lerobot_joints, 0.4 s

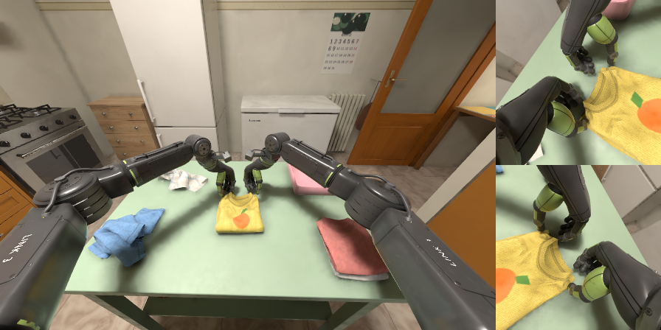R joints 81 11 -76 55 85 -73 4, 590 -8 848, -32 -3 -95, 72 64 -27, 30, tips 15 24 124, 21 69 125, 4 69 125, -13 70 121, -27 72 109. L joints 85 28 -87 70 92 -67 12, 577 100 846, -33 -2 -94, -81 53 27, 30, tips 15 -24 124, 21 -69 125, 4 -69 125, -12 -70 122, -27 -72 109. Torso joints 327. Base. Camera 113 3 1311, 81 2 -59, 2 -100 0
{"right_j1.pos": 80.9, "right_j2.pos": 11.2, "right_j3.pos": -75.5, "right_j4.pos": 54.7, "right_j5.pos": 84.5, "right_j6.pos": -72.9, "right_j7.pos": 4.1, "right_grip.pos": 31, "right_thumb_x.pos": 15.1, "right_thumb_y.pos": 24.3, "right_thumb_z.pos": 124.3, "right_index_x.pos": 21.1, "right_index_y.pos": 69.5, "right_index_z.pos": 125.2, "right_middle_x.pos": 3.7, "right_middle_y.pos": 69.1, "right_middle_z.pos": 125.1, "right_ring_x.pos": -12.6, "right_ring_y.pos": 70.0, "right_ring_z.pos": 121.4, "right_little_x.pos": -27.2, "right_little_y.pos": 71.8, "right_little_z.pos": 109.3, "left_j1.pos": 85.2, "left_j2.pos": 28.0, "left_j3.pos": -86.5, "left_j4.pos": 69.7, "left_j5.pos": 91.8, "left_j6.pos": -67.0, "left_j7.pos": 12.4, "left_grip.pos": 31, "left_thumb_x.pos": 14.9, "left_thumb_y.pos": -24.2, "left_thumb_z.pos": 124.2, "left_index_x.pos": 21.1, "left_index_y.pos": -69.2, "left_index_z.pos": 125.3, "left_middle_x.pos": 4.4, "left_middle_y.pos": -69.0, "left_middle_z.pos": 125.3, "left_ring_x.pos": -12.4, "left_ring_y.pos": -69.7, "left_ring_z.pos": 121.6, "left_little_x.pos": -27.4, "left_little_y.pos": -71.7, "left_little_z.pos": 108.9, "t1.pos": 326.6, "forward.pos": 0.0, "left.pos": 0.0, "turn_left.pos": 0.0}

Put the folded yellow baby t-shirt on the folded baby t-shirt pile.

{"right_j1.pos": 81.6, "right_j2.pos": 20.9, "right_j3.pos": -77.7, "right_j4.pos": 76.9, "right_j5.pos": 72.6, "right_j6.pos": -64.4, "right_j7.pos": 18.9, "right_grip.pos": 31, "right_thumb_x.pos": 15.0, "right_thumb_y.pos": 24.4, "right_thumb_z.pos": 124.3, "right_index_x.pos": 20.5, "right_index_y.pos": 69.9, "right_index_z.pos": 125.8, "right_middle_x.pos": 3.8, "right_middle_y.pos": 69.3, "right_middle_z.pos": 124.6, "right_ring_x.pos": -12.5, "right_ring_y.pos": 70.1, "right_ring_z.pos": 121.4, "right_little_x.pos": -27.1, "right_little_y.pos": 72.0, "right_little_z.pos": 109.3, "left_j1.pos": 88.0, "left_j2.pos": 35.6, "left_j3.pos": -88.6, "left_j4.pos": 87.7, "left_j5.pos": 77.1, "left_j6.pos": -59.5, "left_j7.pos": 26.6, "left_grip.pos": 31, "left_thumb_x.pos": 15.1, "left_thumb_y.pos": -23.7, "left_thumb_z.pos": 124.2, "left_index_x.pos": 21.0, "left_index_y.pos": -69.1, "left_index_z.pos": 125.3, "left_middle_x.pos": 4.4, "left_middle_y.pos": -68.9, "left_middle_z.pos": 125.3, "left_ring_x.pos": -13.1, "left_ring_y.pos": -69.8, "left_ring_z.pos": 122.0, "left_little_x.pos": -27.3, "left_little_y.pos": -71.8, "left_little_z.pos": 108.9, "t1.pos": 327.3, "forward.pos": -0.2, "left.pos": 0.0, "turn_left.pos": 0.0}
